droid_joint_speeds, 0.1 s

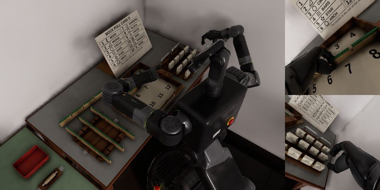R joints 1 52 45 106 74 -83 -20, 401 -525 159, 24 5 -97, 95 19 25, 30, tips 15 24 124, 24 70 125, 6 69 125, -10 40 66, -22 39 60. L joints 93 13 -107 99 46 -82 106, 504 -1 30, 4 2 -100, -98 -19 -4, 1, tips 15 -38 124, 24 -54 125, 6 -54 125, -10 -43 56, -22 -42 51. Torso joints 250. Base. Camera -261 634 1150, 48 -42 -77, -66 -75 1

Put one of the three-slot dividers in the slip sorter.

[0.00, 0.00, 0.00, 0.00, 0.00, 0.00, 0.00, 0.68, 0.000, 0.000, 0.000, 0.000, 0.000, 0.000, 0.000, 0.000, 0.000, 0.000, 0.000, 0.000, 0.000, 0.000, 0.000, 0.00, 0.00, 0.01, 0.00, 0.00, -0.01, -0.01, 1.00, -0.015, 0.114, 0.034, 0.016, -0.069, 0.027, 0.004, -0.050, 0.014, 0.000, 0.000, 0.000, 0.000, 0.000, 0.000, 0.001, 0.000, 0.000, 0.00]
